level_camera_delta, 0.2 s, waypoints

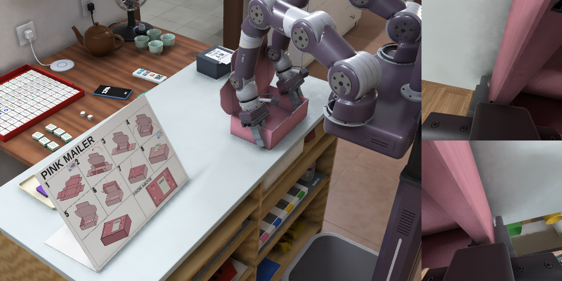R 316 1041 1561, 42 88 -24, 61 -7 79, 15. L 167 1050 1369, 31 90 -31, 61 6 79, 15. Base. Camera 1074, 0 61 79, 100 1 0

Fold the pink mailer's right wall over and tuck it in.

R502505500501500499495 L502505497494501497495 B500500500
